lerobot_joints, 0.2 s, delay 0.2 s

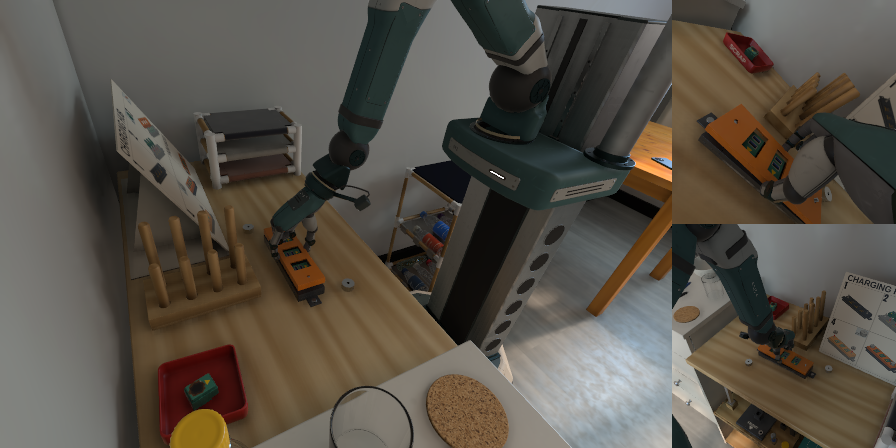R joints 0 42 123 -23 -6, 554 13 821, 1 -6 -100, 100 8 1, 34, tips 16 13 124, 15 78 125, 7 45 62. Torso joints 655. Camera 727 548 1298, -36 -73 -58, -92 39 8
{"j1.pos": -0.1, "j2.pos": 42.5, "j3.pos": 123.2, "j4.pos": -23.2, "j5.pos": -5.5, "grip.pos": 35, "thumb_x.pos": 15.8, "thumb_y.pos": 12.9, "thumb_z.pos": 124.2, "index_x.pos": 15.3, "index_y.pos": 78.0, "index_z.pos": 125.5, "middle_x.pos": 6.6, "middle_y.pos": 45.4, "middle_z.pos": 62.4, "t1.pos": 655.3}

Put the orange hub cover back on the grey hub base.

{"j1.pos": -0.1, "j2.pos": 44.1, "j3.pos": 122.7, "j4.pos": -24.2, "j5.pos": -5.5, "grip.pos": 19, "thumb_x.pos": 17.1, "thumb_y.pos": 31.9, "thumb_z.pos": 121.3, "index_x.pos": 16.9, "index_y.pos": 58.9, "index_z.pos": 121.3, "middle_x.pos": 6.6, "middle_y.pos": 45.5, "middle_z.pos": 62.3, "t1.pos": 655.3}
